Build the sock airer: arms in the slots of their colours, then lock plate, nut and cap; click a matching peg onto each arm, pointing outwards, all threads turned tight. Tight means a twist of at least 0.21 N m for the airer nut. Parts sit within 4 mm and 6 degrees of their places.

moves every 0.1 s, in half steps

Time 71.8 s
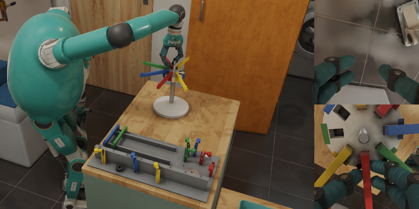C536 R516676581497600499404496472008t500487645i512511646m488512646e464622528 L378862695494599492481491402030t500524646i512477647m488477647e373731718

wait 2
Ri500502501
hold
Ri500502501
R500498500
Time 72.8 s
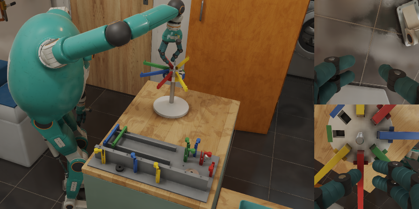C536 R514668577497600498409496459013t500485645i512515646m488515646e463620527 L378862695494599492481491402030t500524646i512477647m488477647e373731718

R444466424502424498500e450490423
R436496412502408500500t500498501e443510406
R431514407502400500500m500501501
R431526407500400500500
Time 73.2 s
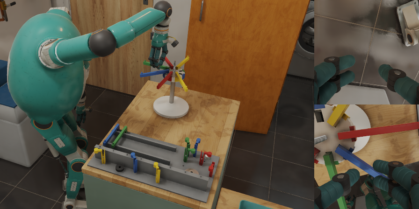C536 R500668558499600498455498411017t500482645i512516646m488517646e451621508 L378862695494599492481491402030t500524646i512477647m488477647e373731718

R431532407500400500500
R431536407502400500500
R431542408502402500500
R433548408502402500500
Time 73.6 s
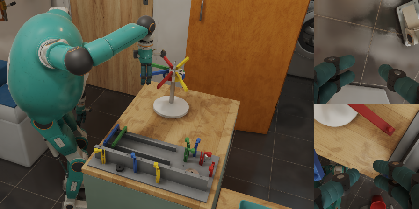C536 R486676538501600499525498403017t500482646i512516646m488517647e433629490 L378862695494599492481491402030t500524646i512477647m488477647e373731718

R436552412500404502500
R436558414500406502500
R439564419500412502500
R444568424500418500500e409532477
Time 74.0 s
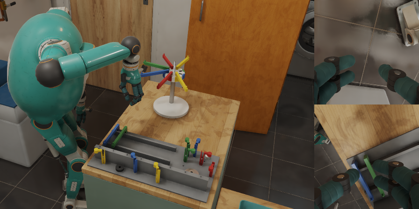C536 R473689519500600499580499440017t500482646i512516646m488517647e412635480 L378862695494599492481491402030t500524646i512477647m488477647e373731718

R457568440500434500500e428532484
R470564458502454500500e450520492
R484548476500474502500
R492532491
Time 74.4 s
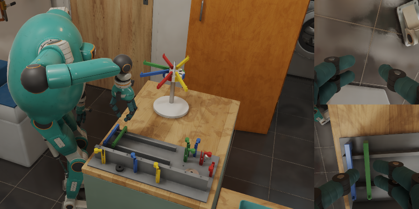C536 R467701511500600500594500466017t500482646i512516646m488517647e400640478 L378862695494599492481491402030t500524646i512477647m488477647e373731718

R500514498500496500500
R500504500
hold
hold
R500516500
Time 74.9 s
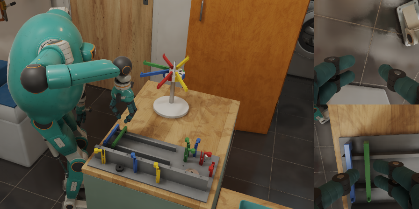C536 R467702511500600500594500467017t500482646i512516646m488517647e400640478 L378862695494599492481491402030t500524646i512477647m488477647e373731718

R502536500498502500500
R502550500
R500556500
R500552500
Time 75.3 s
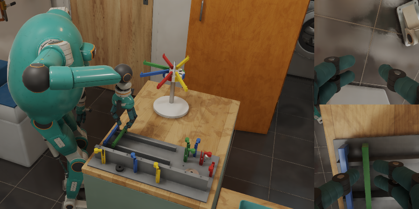C536 R468712511500600500594500466017t500482646i512516646m488517647e402639478 L378862695494599492481491402030t500524646i512477647m488477647e373731718

R500542500t500505500i500497501m500495500
R500528500i500496501m500494500
R500516500t500505500i500495500m500494500
Rt500505500i500494500m500494500
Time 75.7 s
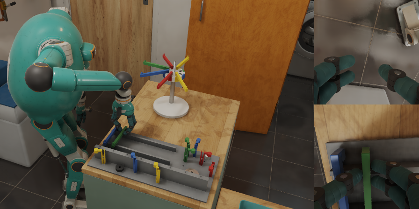C536 R468718511500600500594500466009t500486646i512513647m488512647e403639478 L378862695494599492481491402030t500524646i512477647m488477647e373731718

R500502500t500503500i500494500m500497500
Rt500504498i500497498m500496498
Rt500512494i500491495m500490495
Rt500519490i500486493m500485493
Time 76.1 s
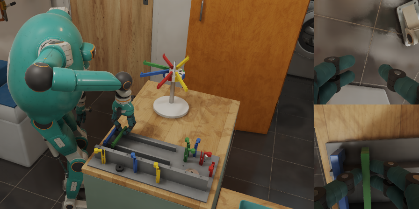C536 R468718511500600500594500466006t500488646i512511647m488510647e403639478 L378862695494599492481491402030t500524646i512477647m488477647e373731718

Rt500521489i500484493m500484492
R500498500
R500482500
R500460502500502498500
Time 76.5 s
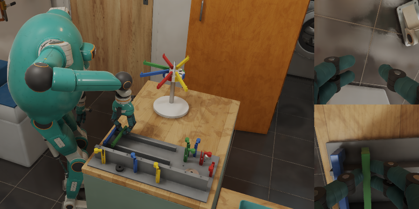C536 R468717511500600500594500466004t500489645i512510646m488510646e403639478 L378862695494599492481491402030t500524646i512477647m488477647e373731718

R506428509494514487500e477510498
R515404516490530477500e477510498
R527392528493552473500e498502500
R537392536499570472500e525494502
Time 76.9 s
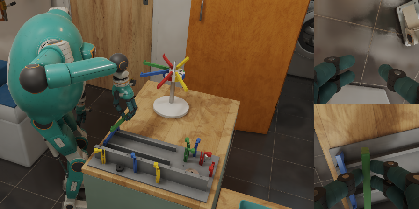C536 R471698514514599494583485447004t500489645i512510646m488510646e400640478 L378862695494599492481491402030t500524646i512477647m488477647e373731718

R546396545507584472500
R553402548516592475500
R555410549523594478500
R556414551527596479500
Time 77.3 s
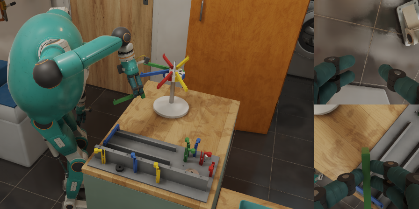C536 R482677524527596490531482407004t500489645i512510646m488510646e412635480 L378862695494599492481491402030t500524646i512477647m488477647e373731718

R556422551531596480500
R556428551534596484500
R557434549536596488500
R557438549537594490500e564468540
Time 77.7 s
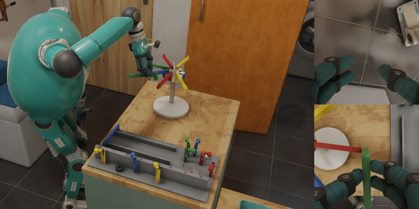C536 R494661536532595493461506408004t500489645i512510646m488510646e427629487 L378862695494599492481491402030t500524646i512477647m488477647e373731718

R557442549537594493500e561464544
R558446551538596495500e559466549
R558454551538596497500e556468551
R557462549537594502500
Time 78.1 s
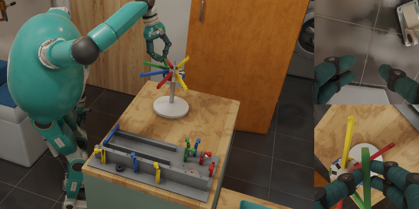C536 R506650547531595497413527459004t500489645i512510646m488510646e440622497 L378862695494599492481491402030t500524646i512477647m488477647e373731718

R557464549537594504500
R557472549536596506500
R557484549532596511500
R558494551531596513500
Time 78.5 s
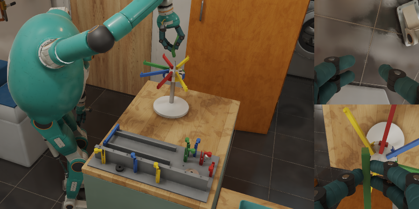C536 R518644558525597502408523532004t500489645i512510646m488510646e451617511 L378862695494599492481491402030t500524646i512477647m488477647e373731718

R560510550527596516500e548486575
R557530549522596521500
R550560542514586524500
R543590535509570527500
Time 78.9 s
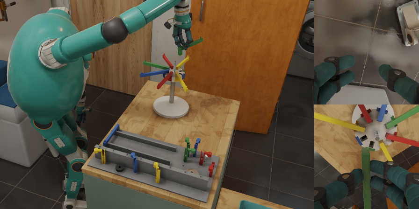C536 R529650569513599504449503586004t500489645i512510646m488510646e462617528 L378862695494599492481491402030t500524646i512477647m488477647e373731718

R530594521504544524500
R516582509501522518500
R504558501500508510500
R500536500
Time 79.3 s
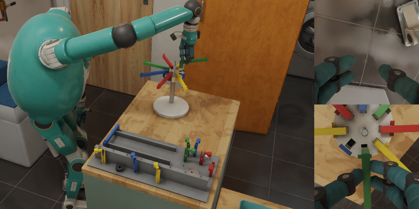C536 R533668572499600504469496595004t500489645i512510646m488510646e468625534 L378862695494599492481491402030t500524646i512477647m488477647e373731718

R498516500500500500500
R500504500
hold
hold
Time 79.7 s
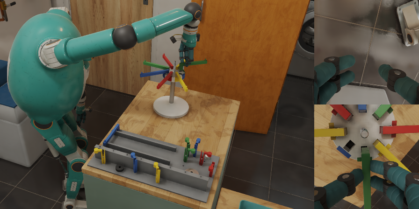C536 R533670572499600504469496595004t500489645i512510646m488510646e468626534 L378862695494599492481491402030t500524646i512477647m488477647e373731718

hold
R500502500
R502506500502500500500
R502510498
R500510498
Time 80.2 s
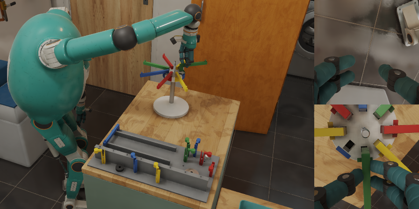C536 R533671572499600505469495595004t500489645i512510646m488510646e468626533 L378862695494599492481491402030t500524646i512477647m488477647e373731718

R500510500
R500510500
R500512500
R500512500
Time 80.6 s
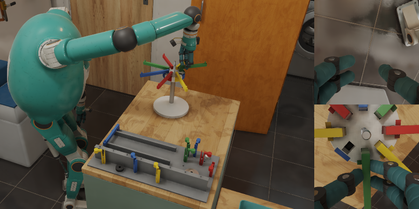C536 R533674572499600505469495595004t500489645i512510646m488510646e468627532 L378862695494599492481491402030t500524646i512477647m488477647e373731718

R500510500
R500510500
R500510500
R500510500
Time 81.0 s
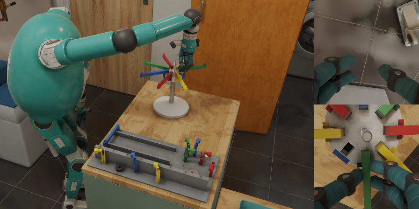C536 R533676572499600505469495595004t500489645i512510646m488510646e469628532 L378862695494599492481491402030t500524646i512477647m488477647e373731718

hold
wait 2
Rt500510496i500492497m500492497
Rt500499500i500499500m500499500
Rt500498500i500501500m500501500
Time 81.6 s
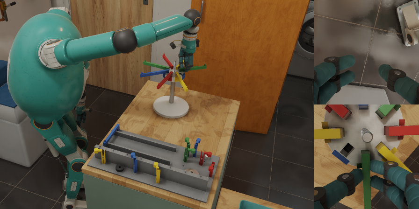C536 R533676572499600505469495595005t500488645i512511647m488510647e469628531 L378862695494599492481491402030t500524646i512477647m488477647e373731718

Rt500498500i500503500m500503500
Rt500497500i500504500m500504500
hold
Ri500503500m500503500
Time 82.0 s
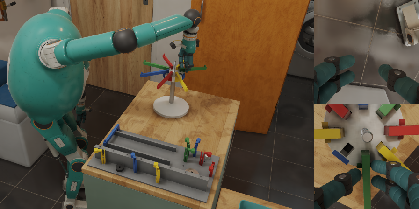C536 R533676572499600505469495595013t500484645i512514647m488514647e469628531 L378862695494599492481491402030t500524646i512477647m488477647e373731718

Rm500502500
Rt500499500m500502500
Ri500501500
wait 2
R500492500
R500476500
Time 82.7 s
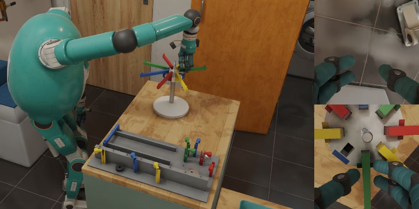C536 R533676572499600505469495595016t500483645i512516647m488516647e469628532 L378862695494599492481491402030t500524646i512477647m488477647e373731718

R495448497500498500500
R488418490500496500500
R467410475500490500500
R441428453500480500500
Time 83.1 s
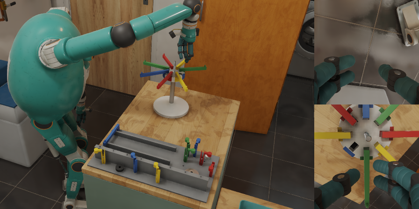C536 R530661569499600505466495594016t500483645i512516647m488516647e466622532 L378862695494599492481491402030t500524646i512477647m488477647e373731718

R422458435498474500500
R412488426498470500500
R410512426498470500500e429504397
R410528426500470500500
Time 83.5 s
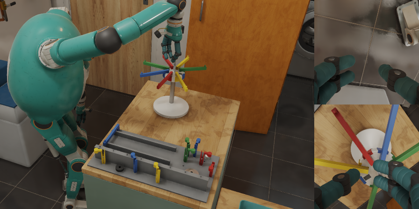C536 R512657554499600503447497585016t500483645i512516647m488516647e453620511 L378862695494599492481491402030t500524646i512477647m488477647e373731718

R410538428500470500500
R412546428498470500500
R415550432498470500500
R417554433498472500500
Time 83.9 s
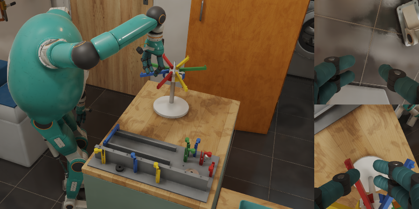C536 R494666538499600502429498571016t500483645i512516647m488516647e436627492 L378862695494599492481491402030t500524646i512477647m488477647e373731718

R417556433498474500500
R420560435498474500500
R420564435500472500500
R422566436500474500500
